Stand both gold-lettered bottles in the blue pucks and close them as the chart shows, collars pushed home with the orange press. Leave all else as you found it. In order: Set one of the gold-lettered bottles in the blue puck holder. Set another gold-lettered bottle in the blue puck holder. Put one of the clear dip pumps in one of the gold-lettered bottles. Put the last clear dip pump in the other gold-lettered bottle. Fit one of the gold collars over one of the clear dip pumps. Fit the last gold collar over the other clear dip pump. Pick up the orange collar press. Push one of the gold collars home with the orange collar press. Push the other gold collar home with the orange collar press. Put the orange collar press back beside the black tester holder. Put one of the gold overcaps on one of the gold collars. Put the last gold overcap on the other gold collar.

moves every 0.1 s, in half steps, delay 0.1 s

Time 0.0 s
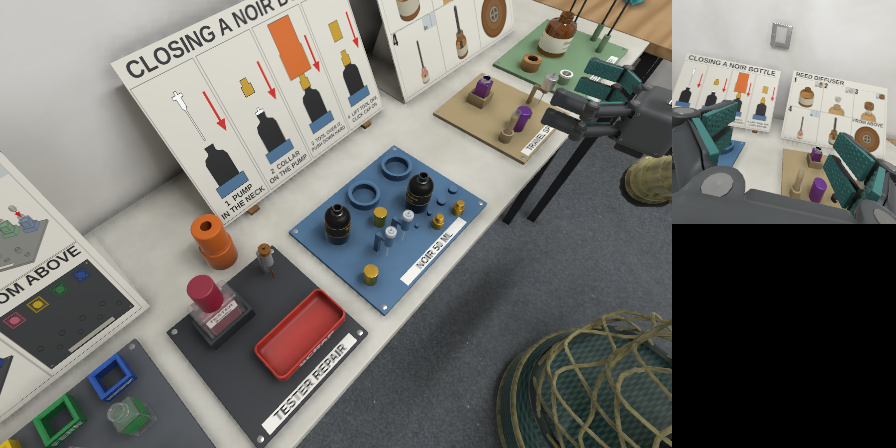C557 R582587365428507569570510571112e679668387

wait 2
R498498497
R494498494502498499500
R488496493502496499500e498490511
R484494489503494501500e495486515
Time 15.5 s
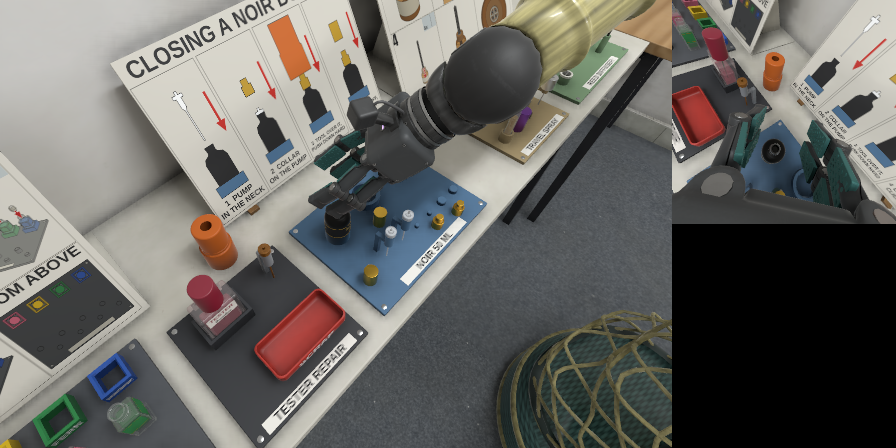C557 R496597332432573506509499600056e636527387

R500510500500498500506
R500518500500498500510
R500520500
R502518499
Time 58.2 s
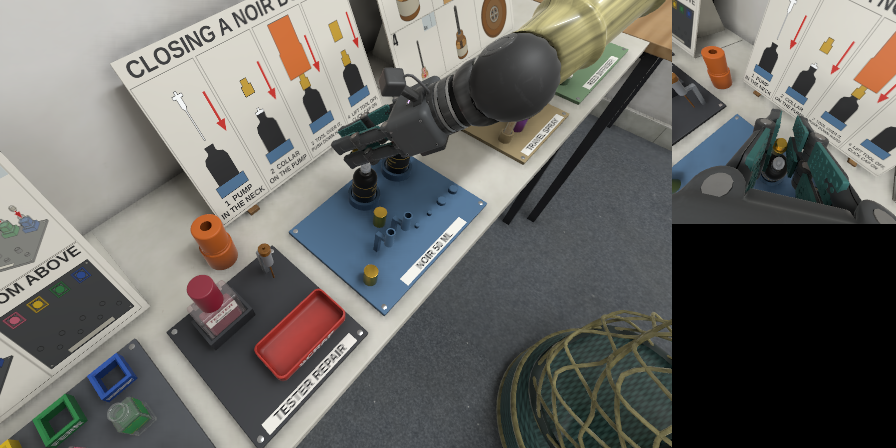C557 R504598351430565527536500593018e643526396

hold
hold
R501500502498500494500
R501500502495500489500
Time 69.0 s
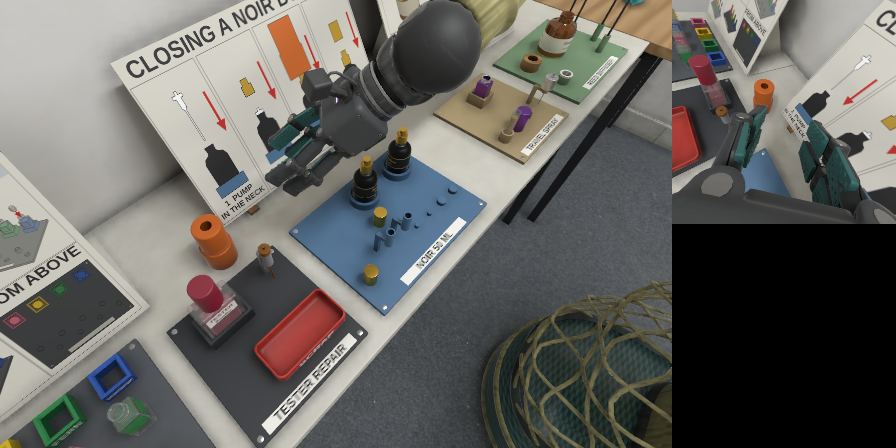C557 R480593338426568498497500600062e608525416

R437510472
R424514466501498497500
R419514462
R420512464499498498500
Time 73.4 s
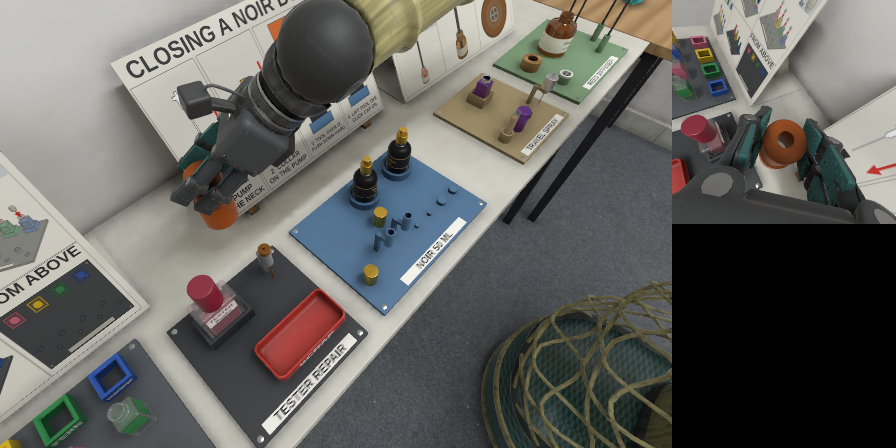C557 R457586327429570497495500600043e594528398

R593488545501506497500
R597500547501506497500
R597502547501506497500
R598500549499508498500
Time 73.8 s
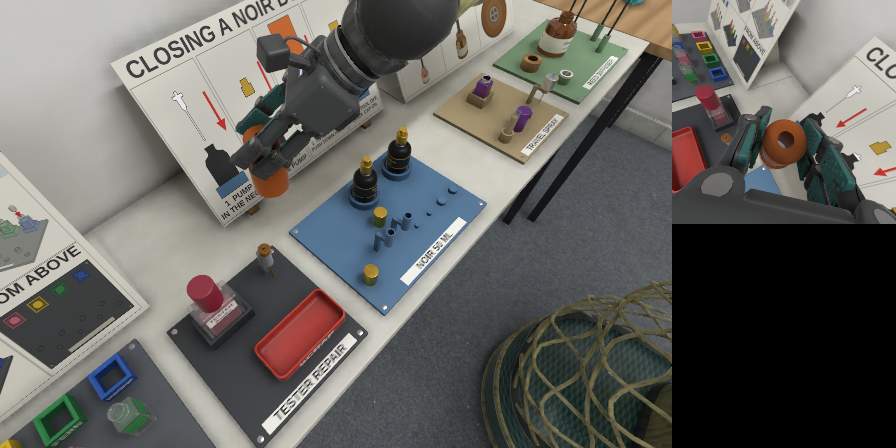C557 R476582336429570499499499600043e608519412

R598502546499508498500
R595502544501506497500e569486556
R586502542501506497500
R567508533
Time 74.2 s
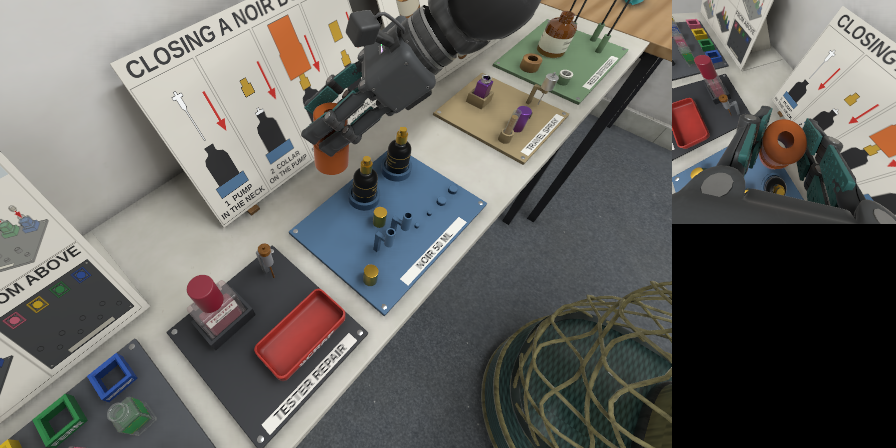C557 R499582347429570503504500600043e627513427

R546512523500504500500
R524514511
R509512504
hold
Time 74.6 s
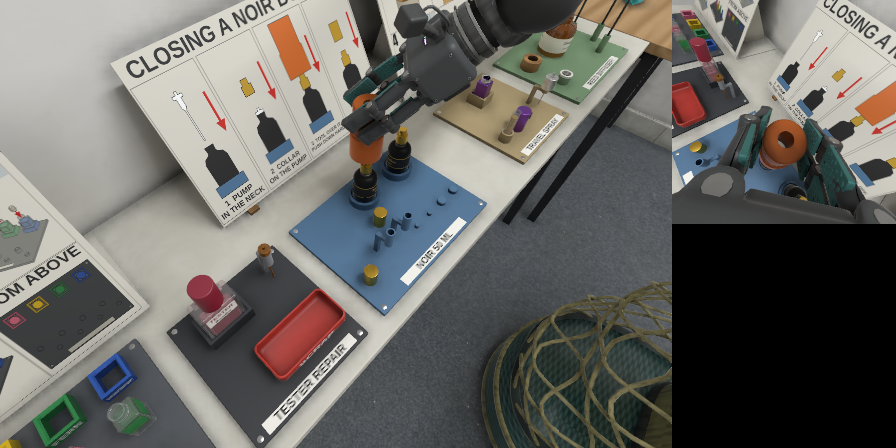C557 R508584351429570505506500600043e631514431

R501502502
hold
hold
hold
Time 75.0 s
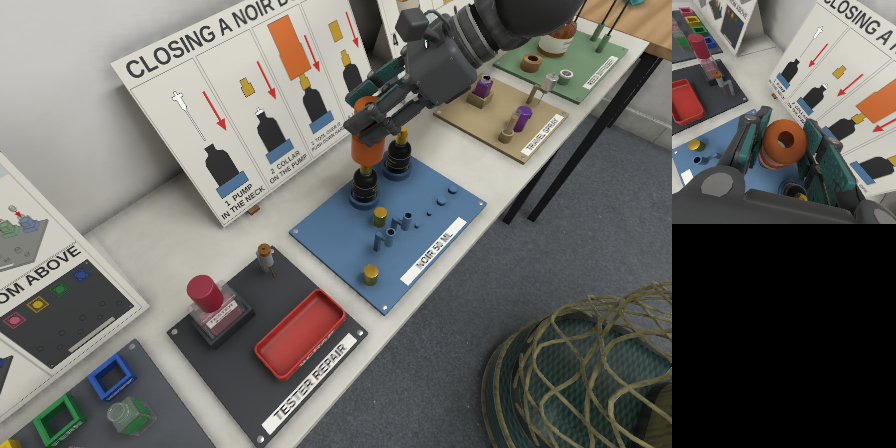C557 R508585352429570505506500600043e631514431

R499510498
R498524497501500497500
R499536498
R501540497
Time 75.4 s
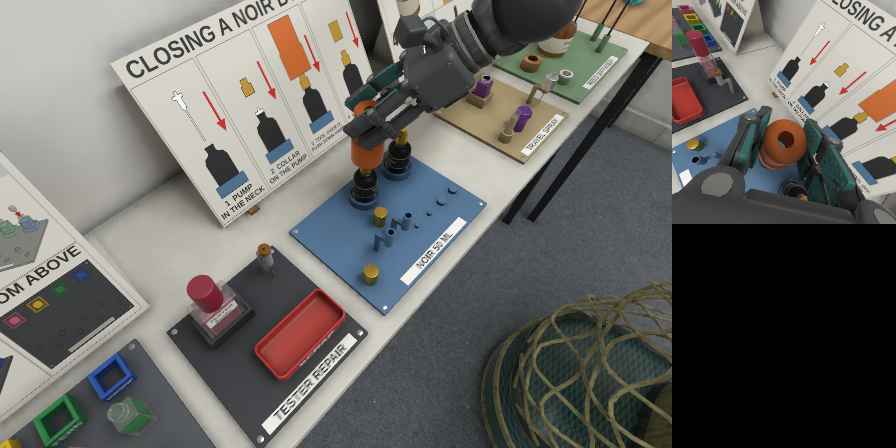C557 R508588352430571505507499600043e629515431

R502542499
R500544500
R500544500
R502542499
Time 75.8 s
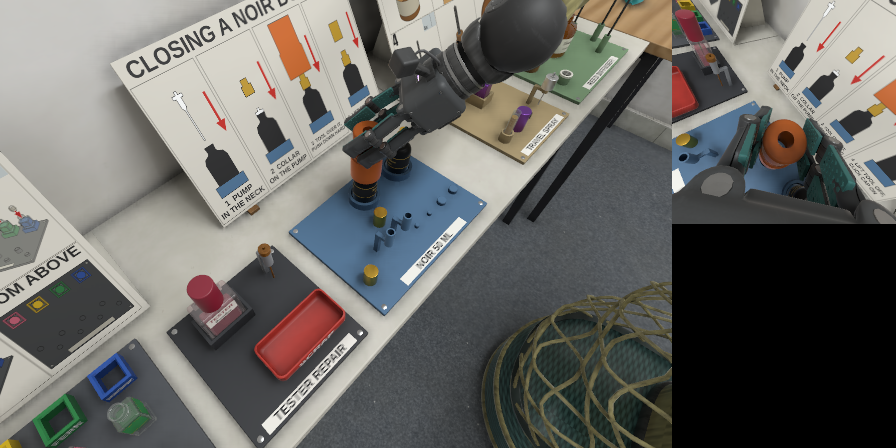C557 R508598352430571505506499600043e626520432

R502532499
R500524500
R500524500
R500524500497500499500
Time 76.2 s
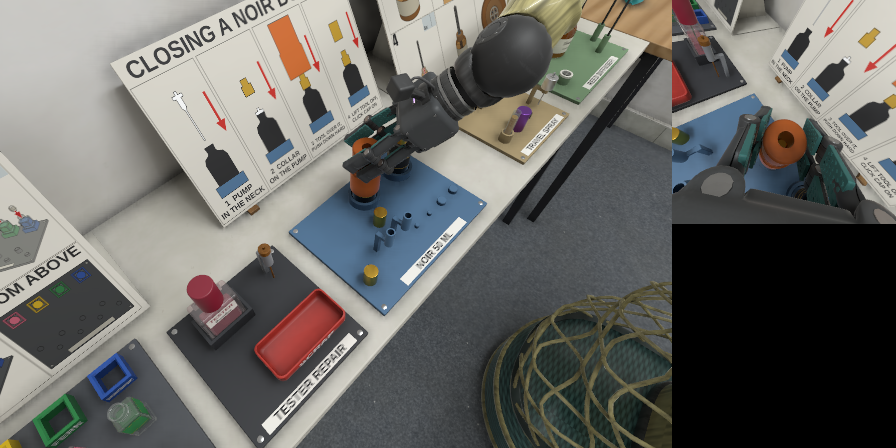C557 R508605352430571505506499600043e625524432

R498528501498500497500
R497538502
R497548502497500495500
R497558502
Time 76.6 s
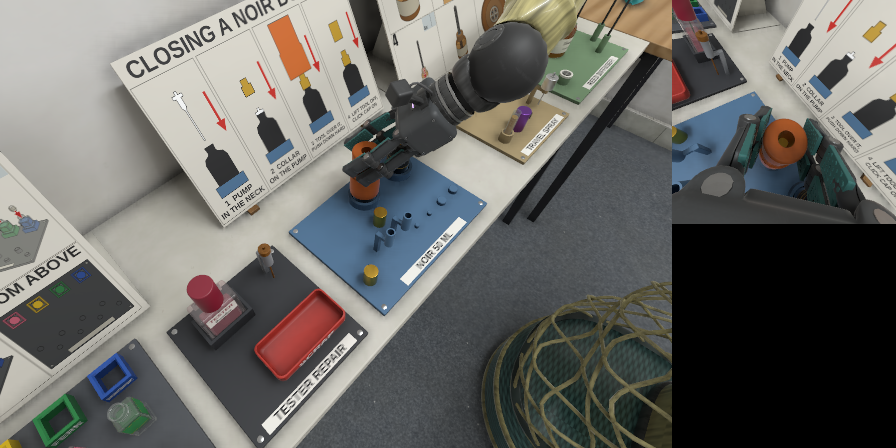C557 R508606352430571504506500600043e625525433

R495562503
R494566502
R493566504499500491500
R494504502500500500500
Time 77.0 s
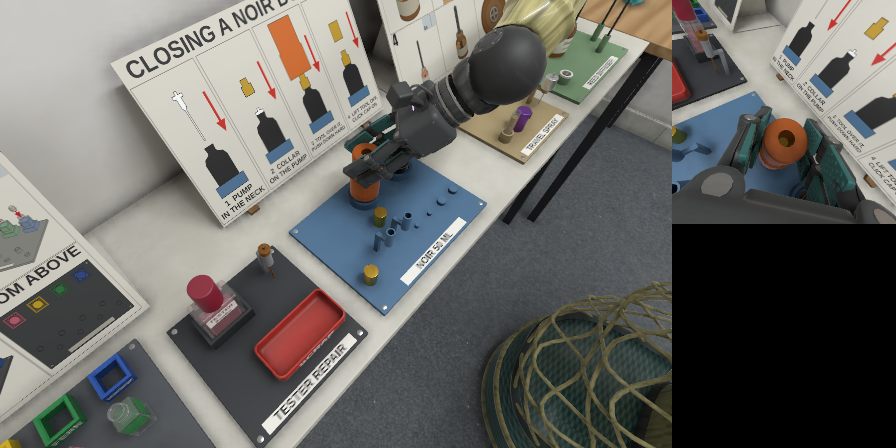C557 R508607352429571503506501600043e624526433

R494504502500500500500
hold
hold
hold
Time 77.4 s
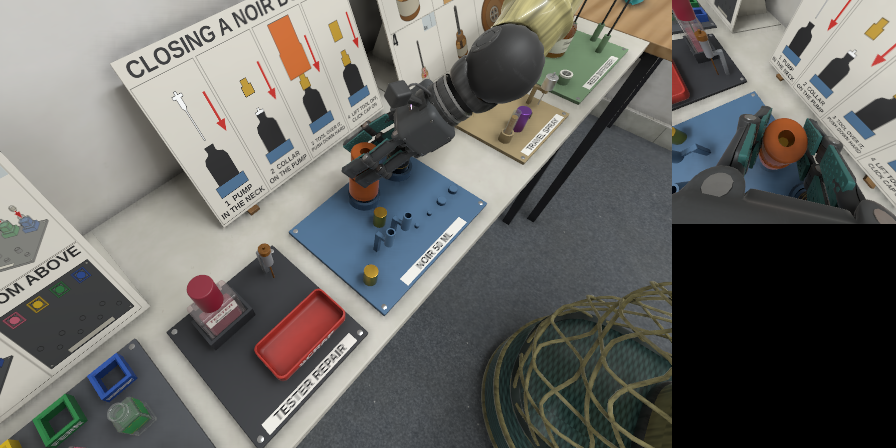C557 R507607352430571503506501600043e625526433

R498504501
hold
R500502500
R500492500
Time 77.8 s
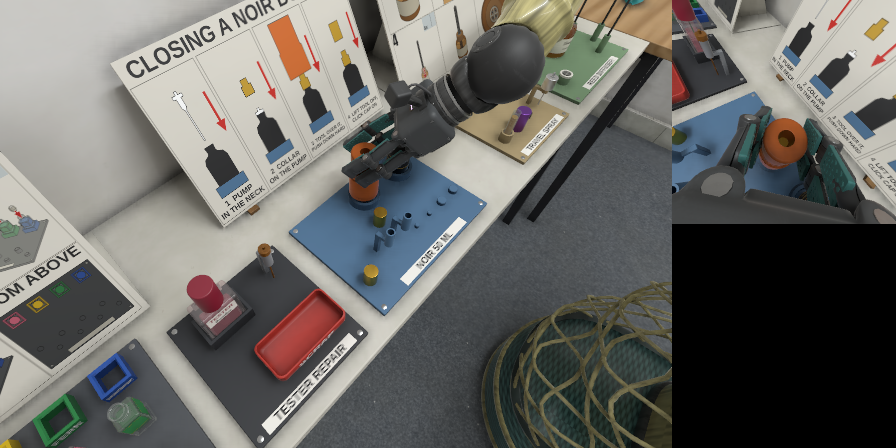C557 R507607352430571503506501600043e625526433

R500476500
R500454500
R500436500
R500430500
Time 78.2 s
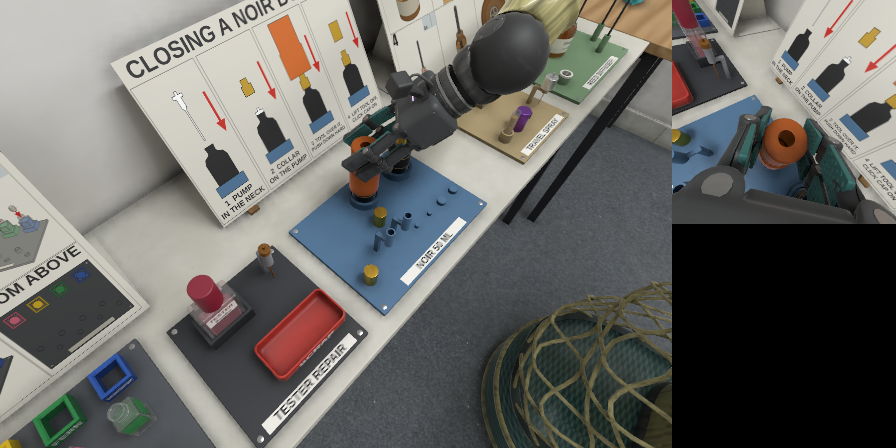C557 R507600352430571503506501600043e627520432

R500428500
R504440502
R510454508500502500500
R524474523500504500500
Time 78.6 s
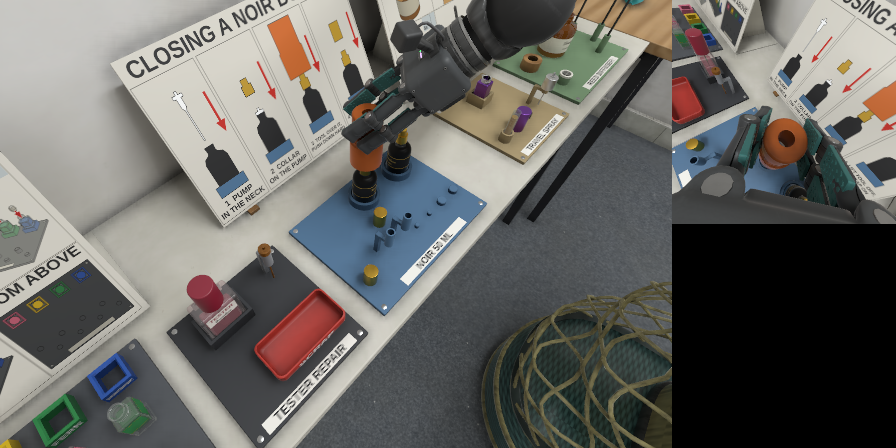C557 R508587352430571503506501600043e631514431

R538490537503508501500
R550498549503510501500
R556500554502510499500e556500535
R549500547502508499500
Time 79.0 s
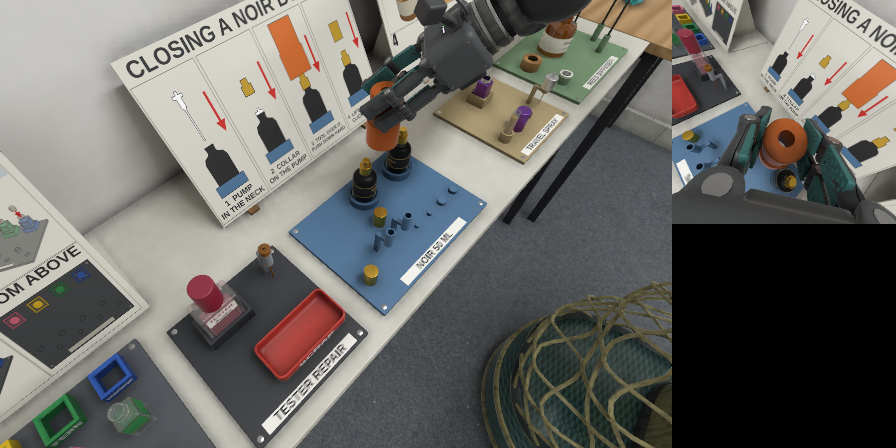C557 R517584361430571508512500599043e643512437

R536504534502506499500
R521508518502504499500
R510508508
R502506503
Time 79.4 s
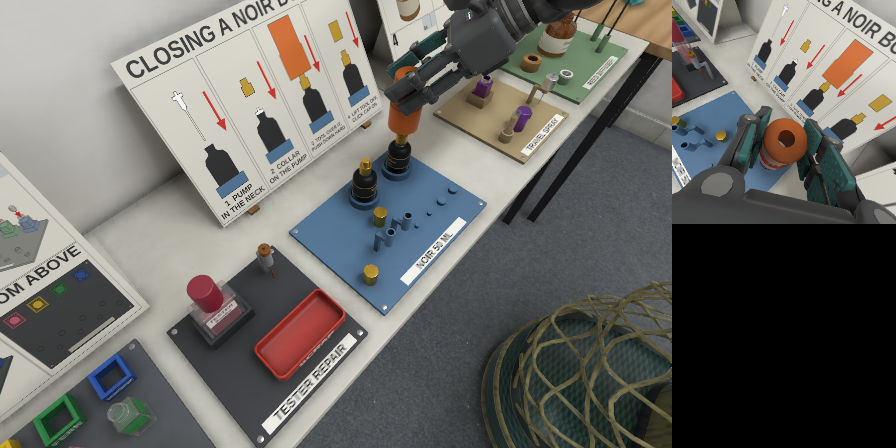C557 R524585367430571511516500599043e648512440

hold
hold
hold
hold
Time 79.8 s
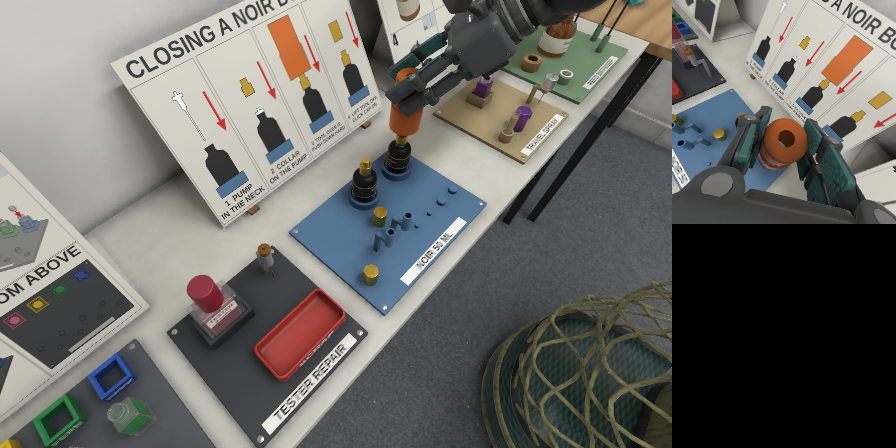C557 R524585368430571512516499599043e648512441

R499516498
R498534497
R499546498
R500550500501500502500
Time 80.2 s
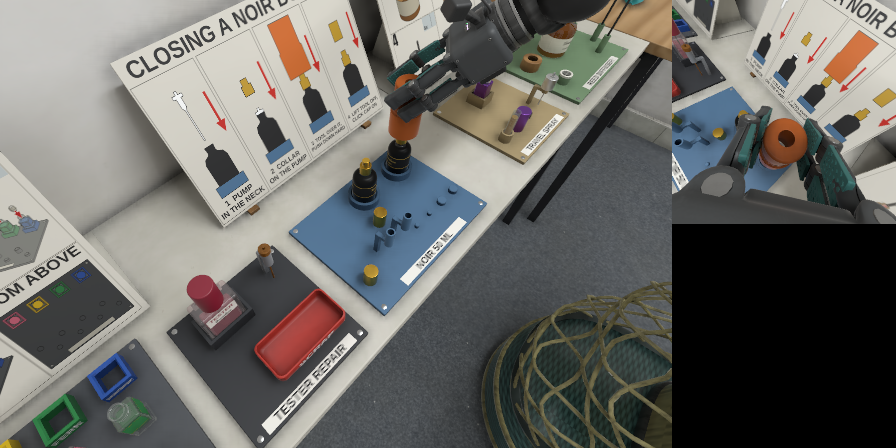C557 R524590367430571512516499599043e646515441

R502554499
R502552499
R500544500
R499500498
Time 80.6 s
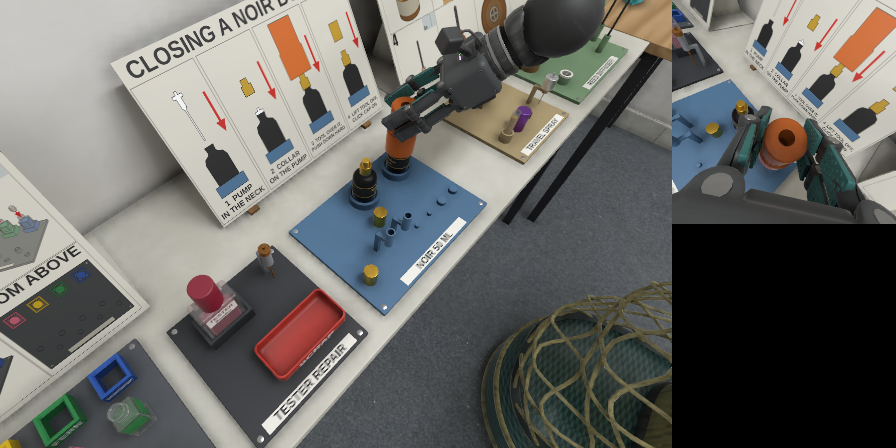C557 R524598368430570512516499599043e644518442

hold
hold
hold
hold
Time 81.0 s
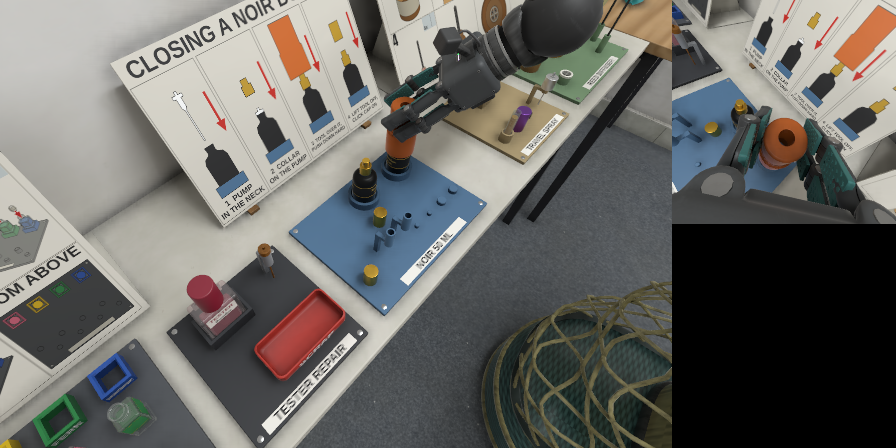C557 R524598368430570512516499599043e643518442

R500538500498500501500
R500572500497500499500
R498568501
R498542501498500497500
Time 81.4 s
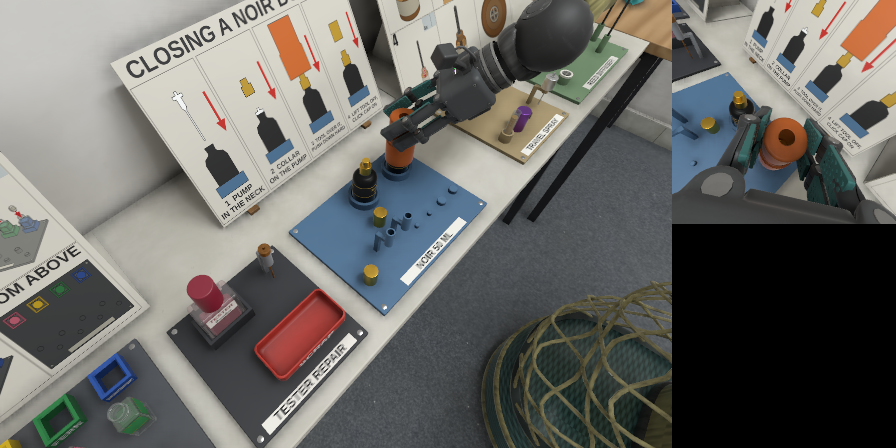C557 R524605368430570511516500599043e641523443

R497544502
R497554502498500494500
R495560503
R495564503497500492500
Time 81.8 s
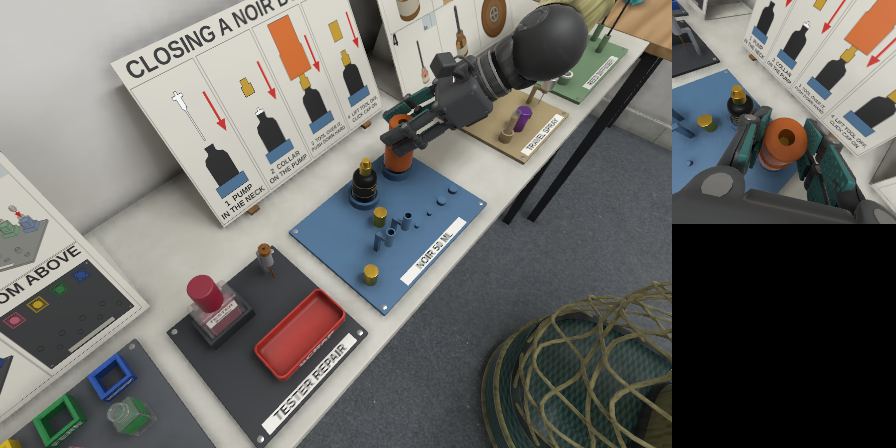C557 R524607368429570511516500599043e641525444

R494504502500500500500
hold
hold
hold
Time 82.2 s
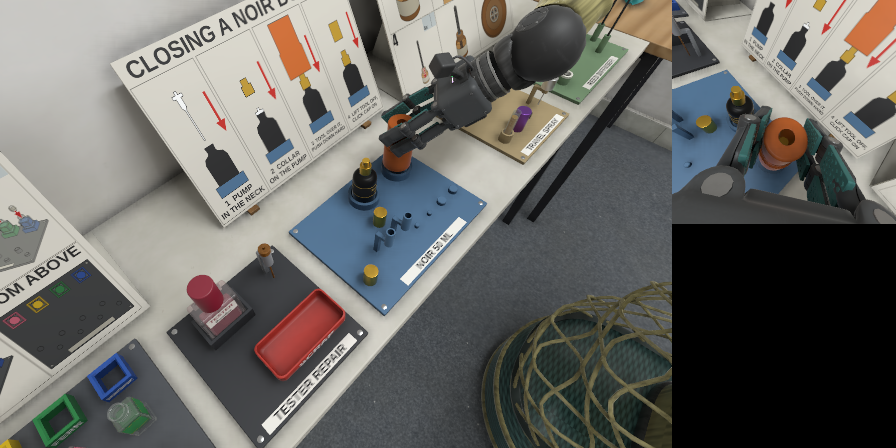C557 R523607368429570511516500599043e641524443

hold
R498504501
hold
R498500501
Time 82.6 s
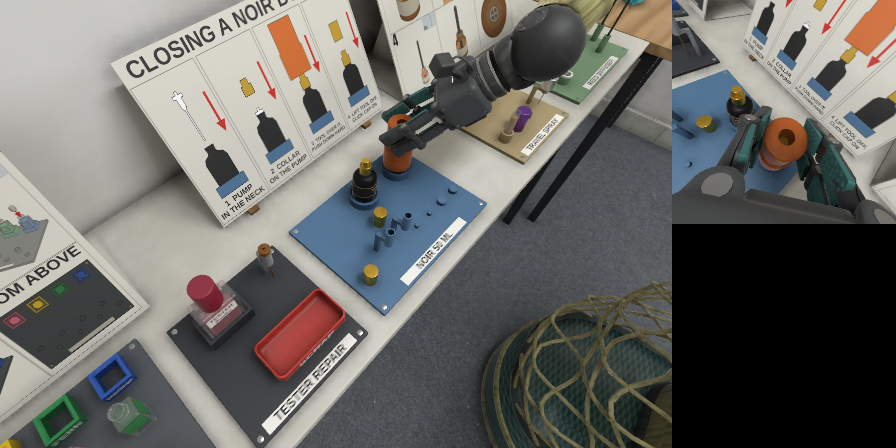C557 R523607368429569511516500599043e641524443

hold
R498498501
hold
hold
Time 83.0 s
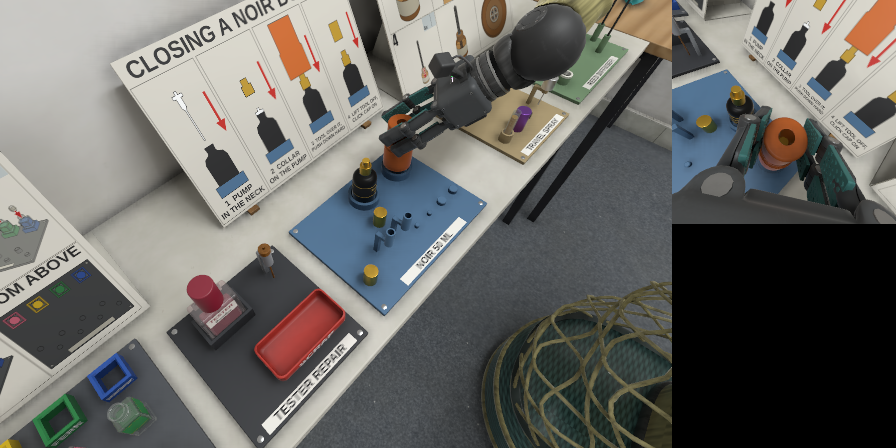C557 R523607368429570511516500599043e641524443

hold
hold
hold
hold
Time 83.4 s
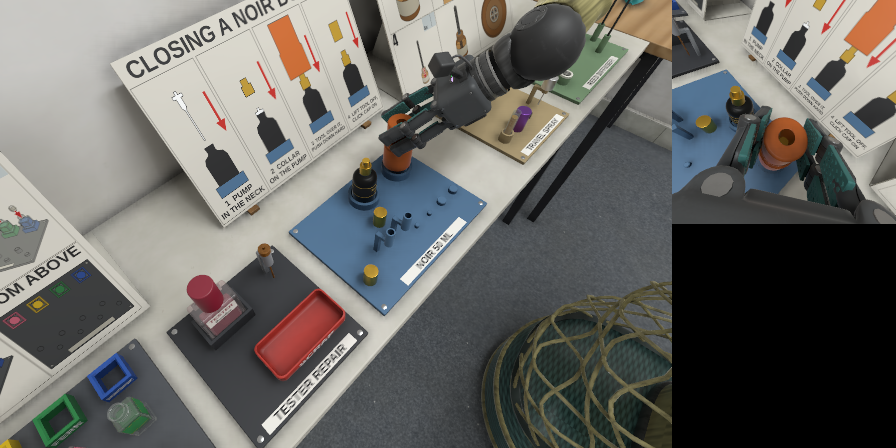C557 R523606368429570511516500599043e641524443

hold
hold
hold
hold
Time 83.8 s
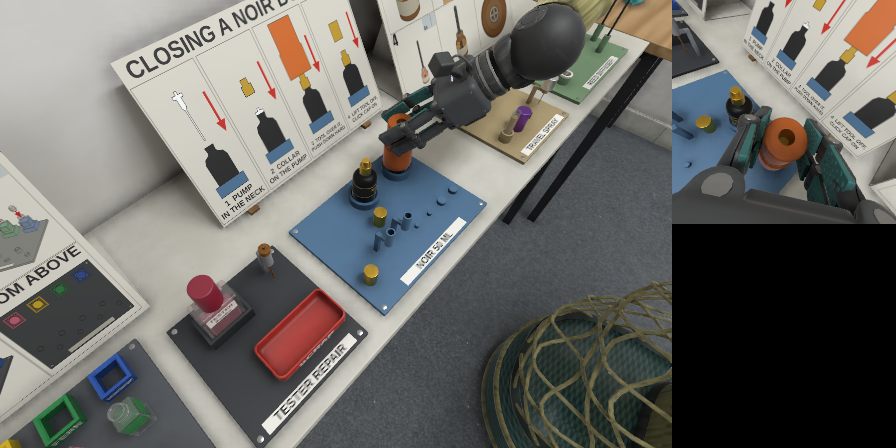C557 R523606368429570511516500599043e641524443

hold
R502486499
R502470499
R500450500
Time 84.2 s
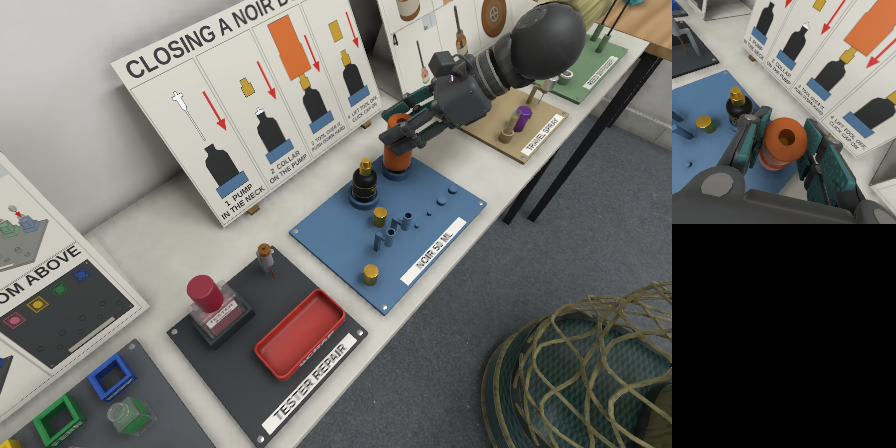C557 R523604368429570511516500599043e642522443

R499438498
R500434500
R502436499
R500446500
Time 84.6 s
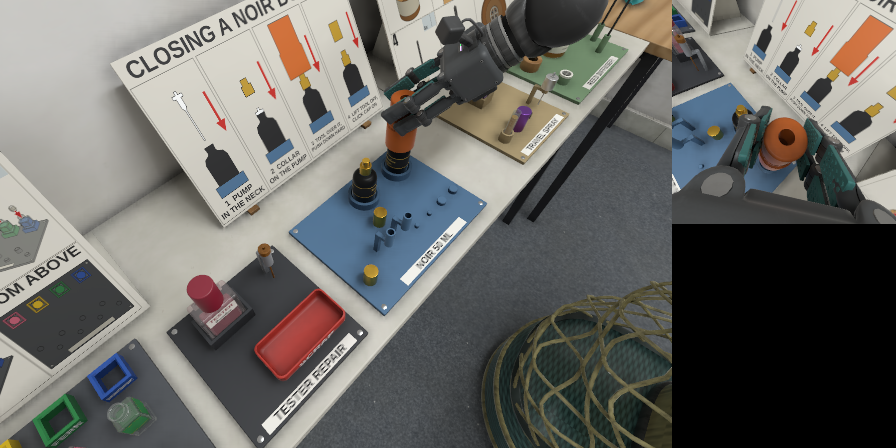C557 R523591368429570511516500599043e647514441

R499460498
R499476498
R500486500
hold
